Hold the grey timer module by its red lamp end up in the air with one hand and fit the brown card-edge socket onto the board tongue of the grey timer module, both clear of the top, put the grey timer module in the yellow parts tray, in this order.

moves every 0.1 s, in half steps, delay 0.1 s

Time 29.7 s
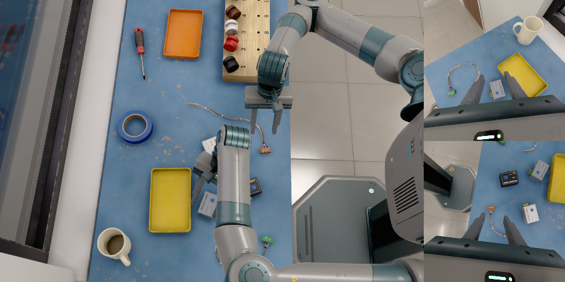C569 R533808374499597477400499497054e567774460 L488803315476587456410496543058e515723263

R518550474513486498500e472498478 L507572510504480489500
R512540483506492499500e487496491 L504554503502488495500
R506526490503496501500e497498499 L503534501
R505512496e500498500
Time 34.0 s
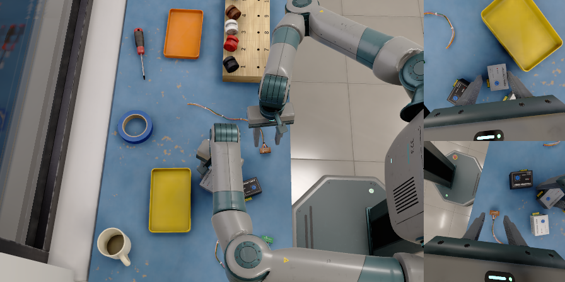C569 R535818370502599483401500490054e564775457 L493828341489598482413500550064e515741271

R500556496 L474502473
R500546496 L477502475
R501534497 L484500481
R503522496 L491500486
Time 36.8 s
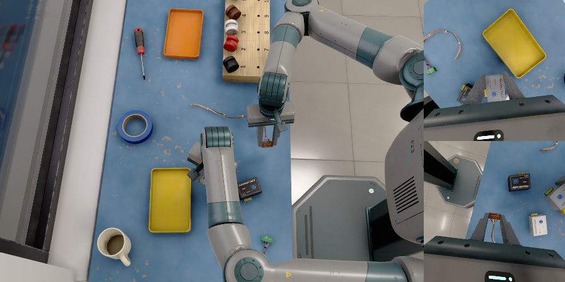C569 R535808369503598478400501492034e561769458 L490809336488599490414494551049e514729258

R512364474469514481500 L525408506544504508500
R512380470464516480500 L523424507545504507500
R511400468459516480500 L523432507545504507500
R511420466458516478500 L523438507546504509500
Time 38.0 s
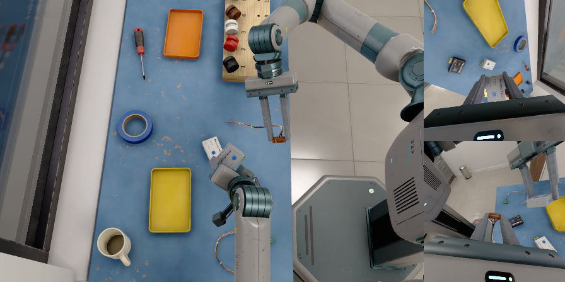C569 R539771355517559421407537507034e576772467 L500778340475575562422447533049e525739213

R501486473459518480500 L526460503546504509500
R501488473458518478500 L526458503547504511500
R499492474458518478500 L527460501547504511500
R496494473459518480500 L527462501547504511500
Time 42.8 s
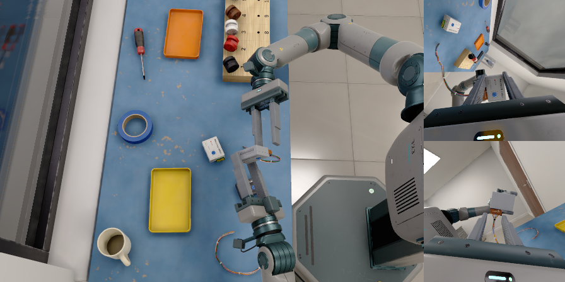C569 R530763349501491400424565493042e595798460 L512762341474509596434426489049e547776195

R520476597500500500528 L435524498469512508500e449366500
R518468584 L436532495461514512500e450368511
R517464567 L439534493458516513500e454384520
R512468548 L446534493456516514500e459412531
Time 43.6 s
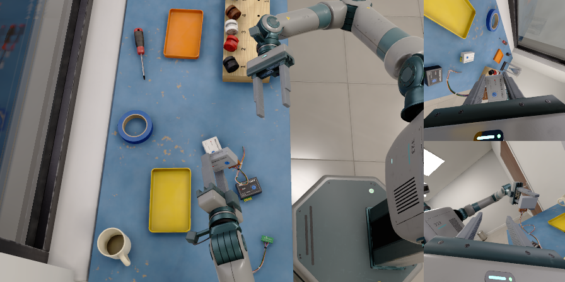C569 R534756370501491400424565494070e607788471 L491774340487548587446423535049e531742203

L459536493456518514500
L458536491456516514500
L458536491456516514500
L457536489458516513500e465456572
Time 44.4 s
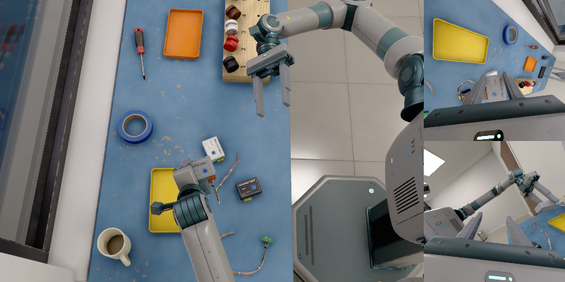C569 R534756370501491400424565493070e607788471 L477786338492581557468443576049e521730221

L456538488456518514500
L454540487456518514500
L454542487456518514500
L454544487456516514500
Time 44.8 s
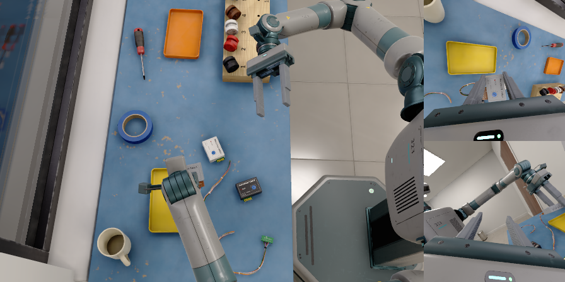C569 R534756370501491400424565493070e607788471 L468794336490594533482466592049e517725239

L452546487457516516500
L450554488457516516500e491496602
L450560488459516515500
L453564489466514512500
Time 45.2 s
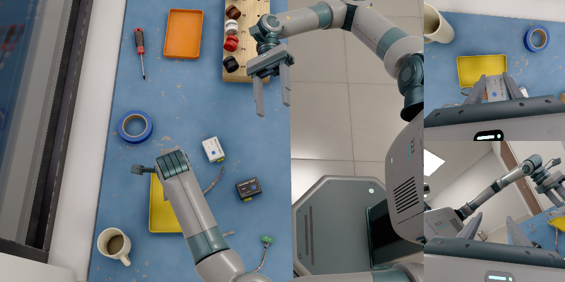C569 R534756370501491400424565493070e607789471 L460804335484598510493489599049e515724255

L461564492473510508500
L472558493
L485544496
L494526496499502503500
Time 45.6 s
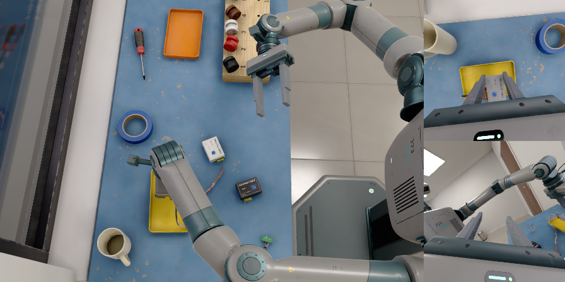C569 R534756370501491400424565493070e607789471 L454813334481598499497500600049e514728264

hold
hold
hold
hold
L499520498499498503500
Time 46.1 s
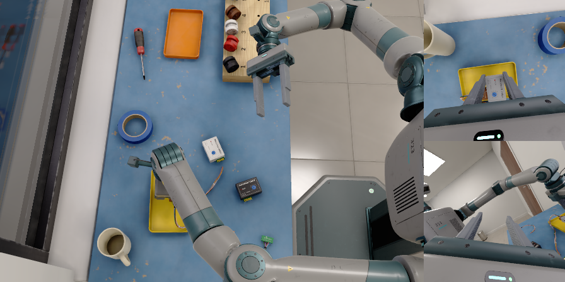C569 R534756370501491400424565493070e607789471 L454816334480598500498500600049e514730265

L496542495
L496556495e500536518
L494552496e501530517
L496540497501500502500e501524515
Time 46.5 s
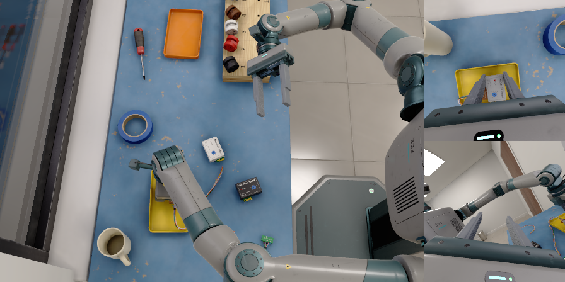C569 R534756370501491400424565493070e607789471 L453822333480598499497501600049e514734266

L499528498e500522513
L501516497e501516506
Le500514504
hold
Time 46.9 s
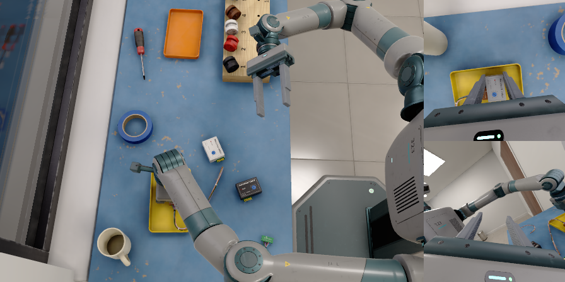C569 R534756370501491400424565493070e607788471 L452827333479598499497501600049e514737267

hold
hold
hold
L501500497498500501517
hold
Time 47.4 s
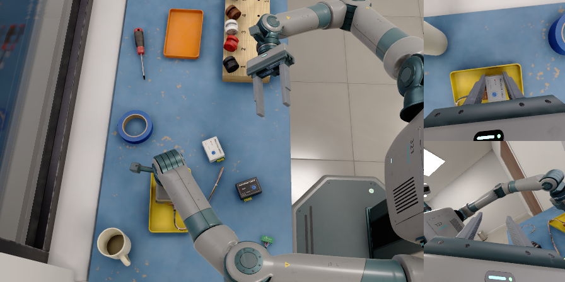C569 R534756370501491400424565493070e607789471 L452827333479598499497500600049e514737267

hold
L504496498501500502500
L504486498
L505468497
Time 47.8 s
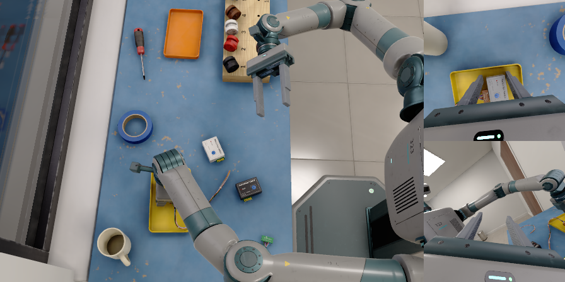C569 R534756370501491400424565493070e607789471 L452827333479598498497501600066e514737267

L508442498
L511416499
L513396500e501436493
L515388499
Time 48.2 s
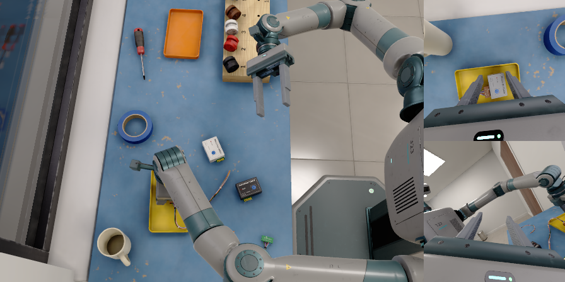C569 R534756370501491400424565493070e607789471 L453818333479598499497501600066e514730265

L515392499
L515406499
L513426498
L510446498
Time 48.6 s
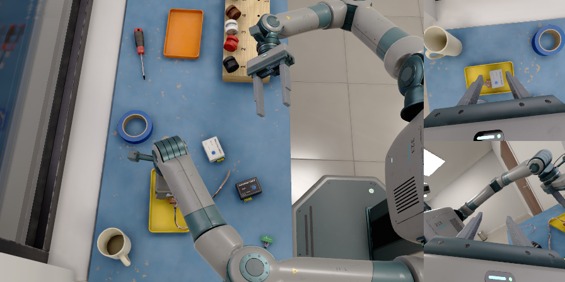C569 R534756370501491400424565493070e607788471 L455801334478598499497501600066e515720263

L508464498
hold
L504492498
hold
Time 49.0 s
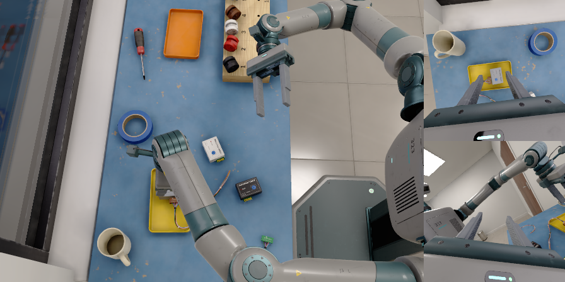C569 R534756370501491400424565493070e607788471 L456795334479598499497501600066e515717262

hold
hold
hold
hold
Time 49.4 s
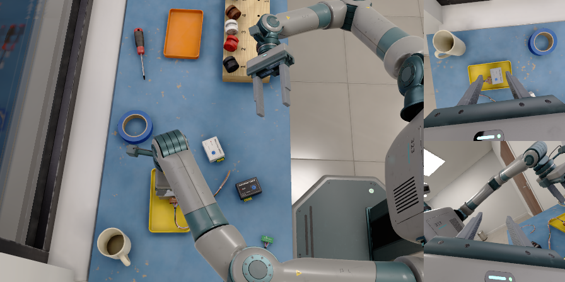C569 R534756370501491400424565493070e607788471 L456795334479598499497501600066e515717262

hold
hold
hold
hold
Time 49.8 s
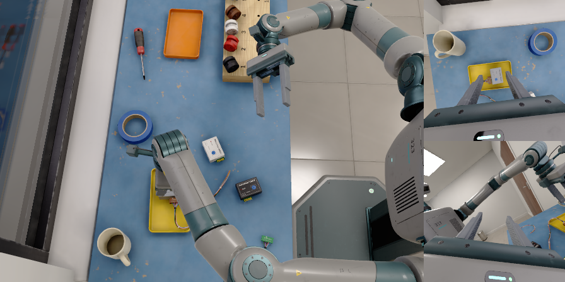C569 R534756370501491400424565493070e607788471 L456795334479598499497501600066e515717262

done
